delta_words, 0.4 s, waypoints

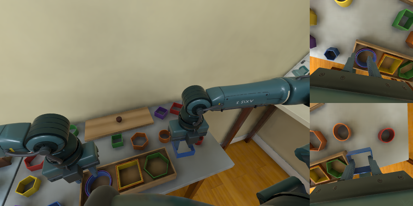R 99 430 261, -1 100 0, 98 1 20, 40. L -202 426 158, 1 100 0, 92 -1 39, 35. Base. Camera 503, 0 66 75, 100 0 0

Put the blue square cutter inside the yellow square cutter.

R left 81 up 5 near 35 cw 1 open 4 L left 86 away 31 tipaway 0 B499500500
